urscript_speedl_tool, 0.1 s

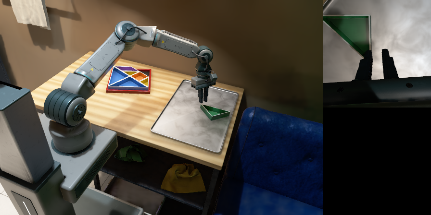R 233 745 1001, 10 97 -20, -89 -1 -46, 16. Base. Camera 834, 3 63 78, 100 -4 0

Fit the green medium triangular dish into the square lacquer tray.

speedl(in_tool([0.094, -0.040, 0.071, -0.01, 0.04, 0.25]), a=5)
rq_move(219)
set_base([0.000, 0.000, 0.00])
